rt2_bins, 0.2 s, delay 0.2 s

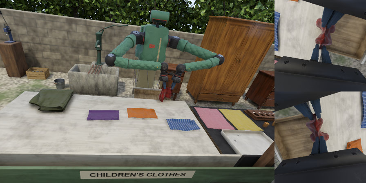R 629 57 954, 16 23 -96, 99 0 17, 2. L 629 134 954, 16 -22 -96, -99 0 -17, 11. Base. Camera 1838 -406 1565, -86 14 -48, 9 99 12

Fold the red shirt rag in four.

0 119 128 116 128 123 128 255 118 128 116 128 123 126 243 128 128 128
